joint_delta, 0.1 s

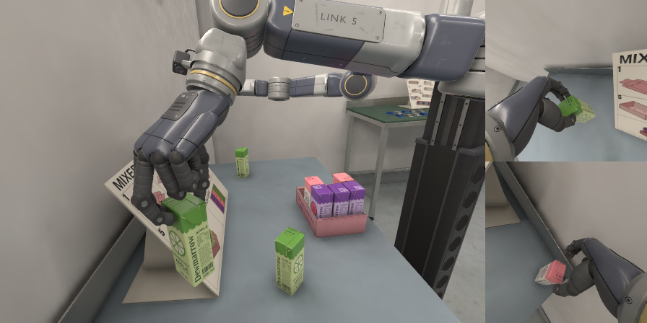R joints 57 88 -75 23 101 -66 -45, 603 -596 1031, 0 0 -100, 99 12 0, 70, tips 15 4 125, 24 89 126, 6 89 126, -10 41 66, -21 39 59. L joints 3 102 -84 30 63 -78 50, 739 123 1142, 0 0 -100, -92 -39 0, 34, tips 15 -21 124, 24 -70 125, 6 -70 125, -11 -43 56, -22 -41 51. Torso joints 607. Base. Camera 754 389 1293, -34 -87 -37, -92 39 -7

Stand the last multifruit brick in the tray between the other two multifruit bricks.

R497498502492501499492501t500499500i500500500m500500500r500500500l500500500 L500501500500500499500485t499489498i500504499m500505498r500500500l501501501 B500500500
